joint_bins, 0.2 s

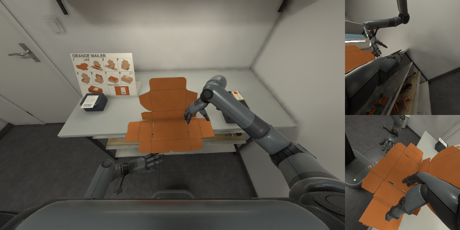R joints 31 41 -33 111 66 -93 -36, 505 -146 923, -1 -32 -95, 2 95 -32, 96, tips 29 -2 125, 29 109 122, 6 113 124, -18 111 120. L joints -31 16 -5 107 91 -66 -97, 304 122 722, 21 -54 -81, -30 76 -58, 28, tips 57 -103 74, 33 -143 96, 6 -153 101, -22 -144 97. Torso joints 696. Base. Head 0 52. Camera 125 0 1443, 62 0 -79, 0 -100 0

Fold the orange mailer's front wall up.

128 128 128 128 128 128 128 255 127 127 127 128 126 129 128 126 128 129 126 128 128 128 128 128 128 128 128 75 128 128 128 128 128 128 128 128 128 128 128 128 128 128 128 128 128 128
